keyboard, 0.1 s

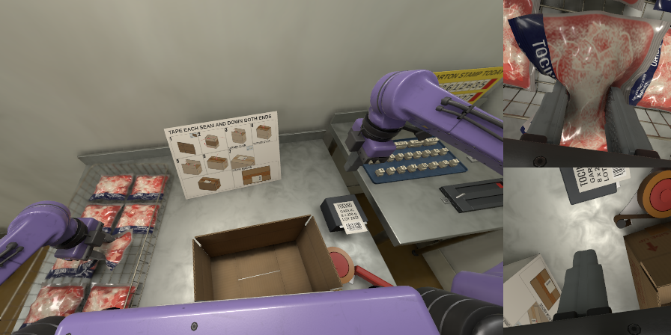R 263 406 298, 0 100 0, 7 0 -100, 0. L -432 597 138, 0 100 0, -1 0 100, 38. Base. Head -4 54. Camera 733, 0 81 59, 100 0 0

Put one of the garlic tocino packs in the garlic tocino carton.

L> x6
